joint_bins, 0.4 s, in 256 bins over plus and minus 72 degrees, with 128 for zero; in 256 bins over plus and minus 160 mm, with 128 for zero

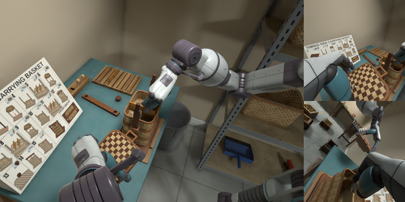R joints 33 34 -21 124 59 -77 -40, 578 -102 211, 35 6 -94, 19 97 14, 0, tips 21 49 153, 25 68 155, 9 55 79. L joints 64 64 -57 113 87 -47 24, 620 174 254, -18 -46 -87, -91 42 -3, 119, tips 23 21 149, 30 -123 154, 7 -117 155. Torso joints 541. Base. Camera 487 456 795, 10 -71 -69, -95 -28 15

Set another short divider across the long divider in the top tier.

125 127 128 127 127 130 125 0 128 128 128 128 128 128 128 128 128 128 128 128 128 128 128 128 227 128 128 128 128 128 128 128 128 128 128 128 128 128
